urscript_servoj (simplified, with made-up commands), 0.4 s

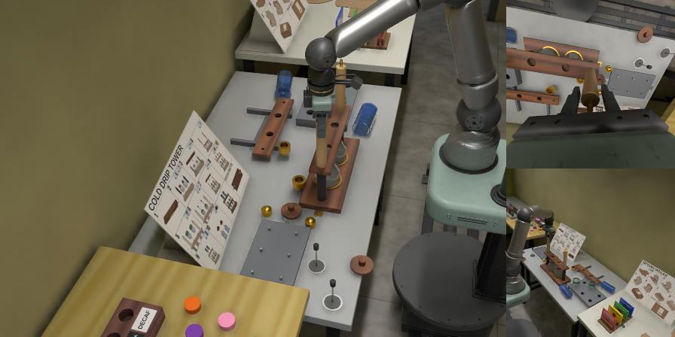R joints 10 12 44 103 -9 68 -158, 435 209 292, 0 0 -100, -25 97 0, 40. Torso joints 418. Camera 178 1348 1217, 28 -69 -67, -95 -30 -8
servoj([0.1766, 0.2168, 0.7656, 1.7965, -0.1628, 1.1904, -2.7588])
rq_move(163)
set_torso([0.418])

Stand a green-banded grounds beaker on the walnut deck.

servoj([0.1970, 0.2204, 0.7894, 1.7966, -0.1690, 1.1916, -2.9295])
